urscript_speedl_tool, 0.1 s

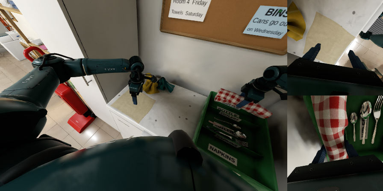R 546 444 344, 8 99 11, -55 14 -82, 58. L -32 448 384, 0 100 -1, -29 -1 -96, 90. Base. Camera 581, 0 75 66, 100 0 0

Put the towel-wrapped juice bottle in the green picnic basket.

speedl(in_tool([0.007, -0.017, 0.062, 0.00, 0.00, 0.00]), a=5) # right
rq_move(144) # right
speedl(in_tool([0.000, 0.000, 0.000, 0.00, 0.00, 0.00]), a=5) # left
rq_move(46) # left
set_base([0.000, 0.000, 0.00])
